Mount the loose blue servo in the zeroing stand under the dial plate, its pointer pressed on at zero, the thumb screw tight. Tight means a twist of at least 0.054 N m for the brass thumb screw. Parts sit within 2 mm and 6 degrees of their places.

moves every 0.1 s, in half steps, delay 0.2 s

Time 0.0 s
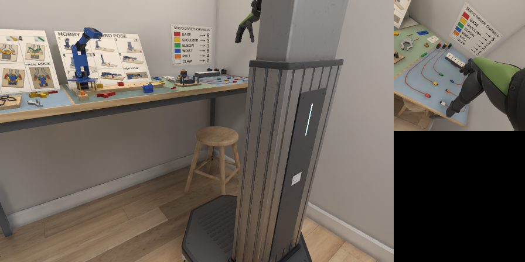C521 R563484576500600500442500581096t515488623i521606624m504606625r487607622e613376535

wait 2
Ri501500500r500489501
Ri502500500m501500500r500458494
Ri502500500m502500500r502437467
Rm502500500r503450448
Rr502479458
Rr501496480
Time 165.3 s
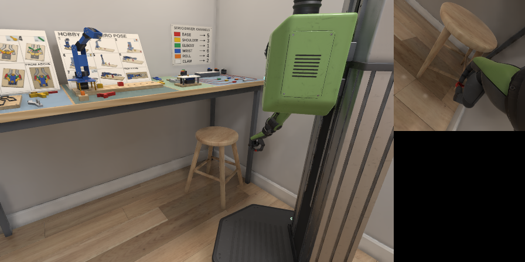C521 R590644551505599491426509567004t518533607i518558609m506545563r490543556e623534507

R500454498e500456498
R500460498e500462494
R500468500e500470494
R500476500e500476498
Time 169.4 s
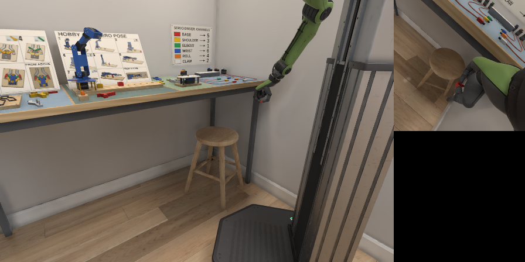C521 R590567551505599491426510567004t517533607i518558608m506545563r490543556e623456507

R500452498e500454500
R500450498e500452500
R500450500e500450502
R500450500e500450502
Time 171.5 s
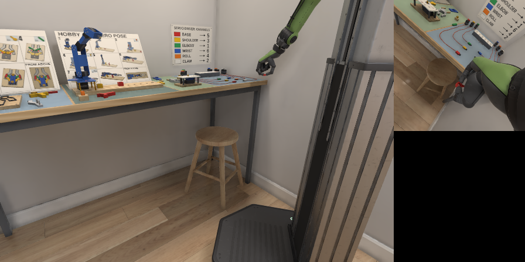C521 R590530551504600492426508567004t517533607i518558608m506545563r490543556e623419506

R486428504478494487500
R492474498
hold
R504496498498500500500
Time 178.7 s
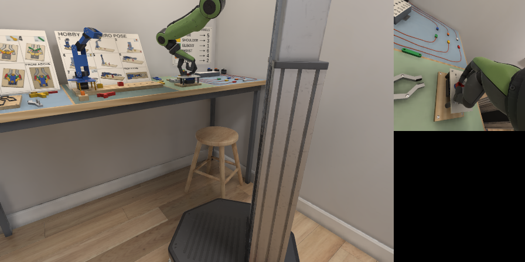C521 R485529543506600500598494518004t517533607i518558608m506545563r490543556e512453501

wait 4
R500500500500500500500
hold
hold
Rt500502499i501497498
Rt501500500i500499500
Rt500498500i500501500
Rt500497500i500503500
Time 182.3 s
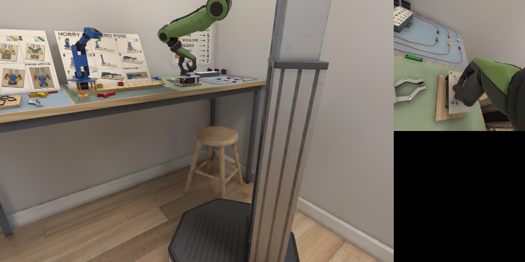C521 R485526543501600508598498519000t518538607i519551608m506544574r490540566e519454500

R500506500t501502498i501497498m500500498r500500498
Rm500500497r500500497
R500504500500500500500t501505497i501495497m500500497
R500504500t501507496i501493496m500500497r500500497
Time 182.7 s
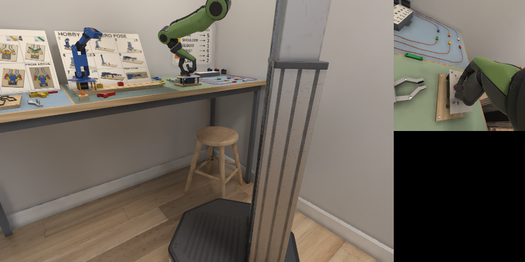C521 R485528544500600508598498518000t517540607i519552608m506544574r490541565e518454500

R500504500m500500497r500500497
Rm500500497
Rm500500497r500500497
Rm500500497
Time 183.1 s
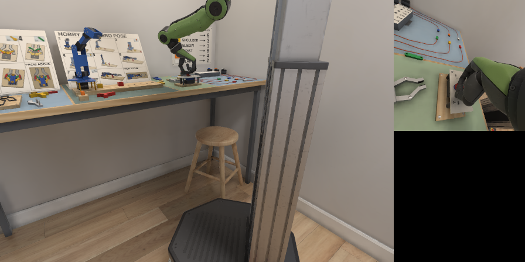C521 R485528544500600508598498518000t518540606i519551607m506544570r490541561e518454500

Rm500500497r500501497
R500504498502508500500m500500497
R500504498510524498500
R500504498516538499500m500501498r500501499
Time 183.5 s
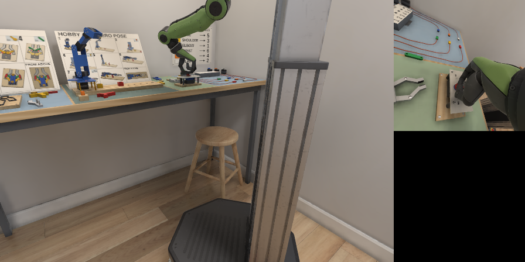C521 R485528544500600508598498518000t518540606i519551607m507544565r490541557e518454500

R498504498518542497500
R498504498514532496500r499501499
R500504498508516498500
hold
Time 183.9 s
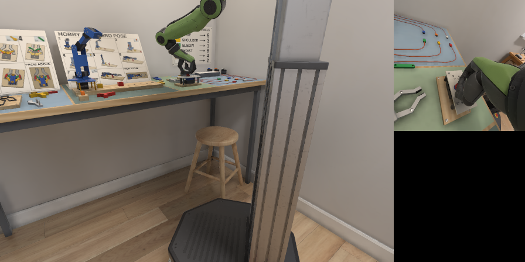C521 R485528543505598518600496493000t518540606i519551607m507545563r490542556e513453500

hold
hold
R500504500504512498500
R500504500508524496500
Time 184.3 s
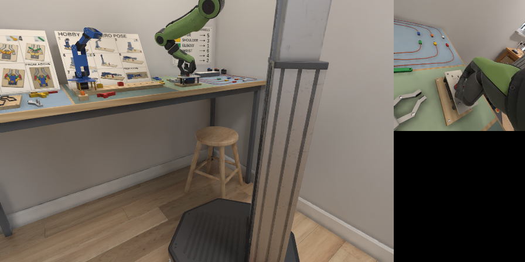C521 R485528543506598520599496489000t518540606i519551607m507545563r489543556e511453499

R498504500504530490500
R498504500496528486500
R500502500492518488500
hold
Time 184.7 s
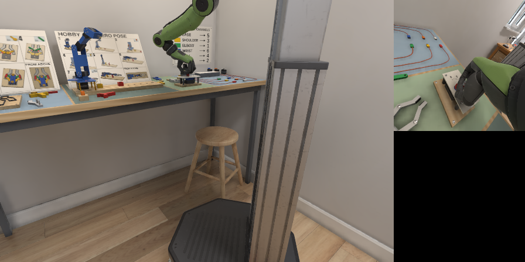C521 R485528543514597522596492474000t518540606i519551607m507545563r489543556e505451500

hold
hold
hold
hold
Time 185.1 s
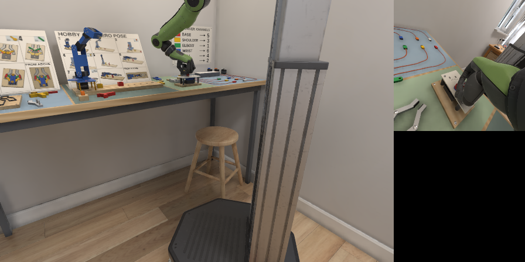C521 R485528543518597518594488469000t518540606i519550607m507545563r489543556e497446502

R500504500498504498500
R502504500496508498500t500505498i501495498m500501498r500501499
Rt500501500i500499500m500500499r500501500
R502506498m500499502r501499502
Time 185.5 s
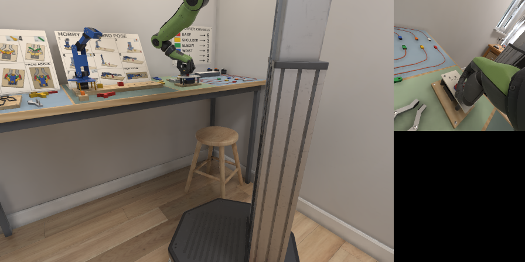C521 R485528543519597517594487467000t518540606i519551607m507545563r489543556e496446502

R502510498t500502499i500498499m500499505r501498504
R502512498t500504498i501495498m500499504
R502512498500500502500t500505497i501494497m500500501r500501500
R502514498m500501498
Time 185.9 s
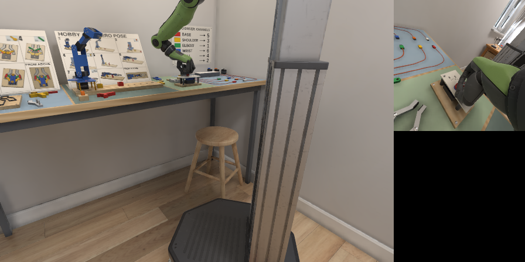C521 R485528543520597516593487465000t518540605i519551606m507544565r490542558e492443504

Rr500501498
Rt500506498m500501498
Ri501493499r500500499
R504512498m500500499
hold
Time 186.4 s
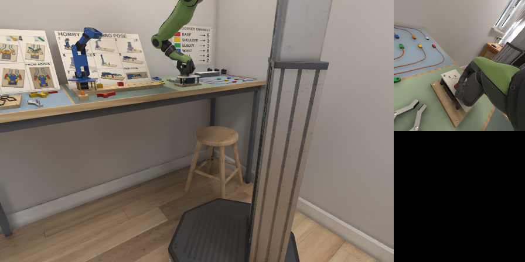C521 R484529543519597516593488465000t518541604i519552605m507545564r490543557e491442504

hold
R504502498498498498500t501504499i501495499m500500501
R502492498498498494500t500497501i500503501m500500503r500498504
R502476498498500492500t499490501i498513502m500497507r500499506
R502462500500500492500t499486501i498516501m500499507r500498508
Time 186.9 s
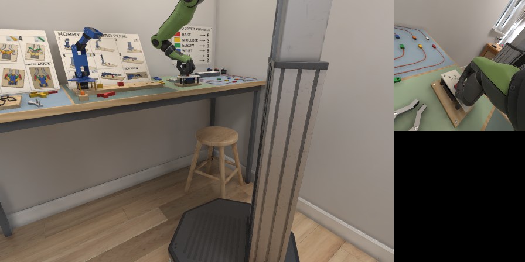C521 R484528543520597516593487466000t518540605i520551606m507545563r490543556e492443504

R502456498500500492500t499488502i498512501m499500506
R502460498500502492500t500494501m499501505r500499504
R502476498
R500492500
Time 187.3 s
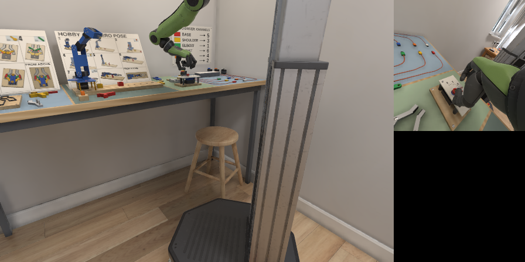C521 R485521543525596516592482466014t517527606i518567608m506544572r490540565e497446503

hold
hold
R484484511500502502500
R471472529500504506500
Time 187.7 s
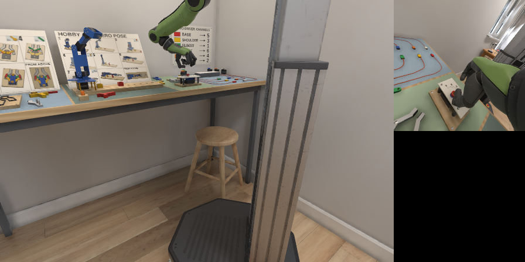C521 R485519543527595515592480465015t517526607i517568608m506544574r490540566e497446504

R484480560502496512500
R513502584503482516500
R545518598505468516500
R563526600508458514500
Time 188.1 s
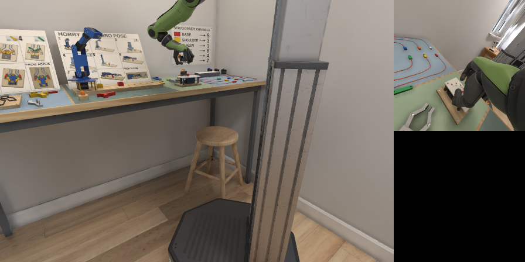C521 R481516551521596516593485467015t517526607i517568608m506544574r490540566e494442507

R571524598508450512500
R569518598510442508500
R563508590510438504500
R555500580508436500500
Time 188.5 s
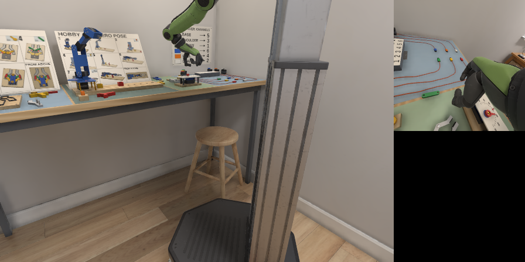C521 R493520572506597524600495496015t517526607i517568608m506544574r490540566e507443513

R544490567506436496500
R536486555504434494500
R527484543504436492500
R519482531502436490500
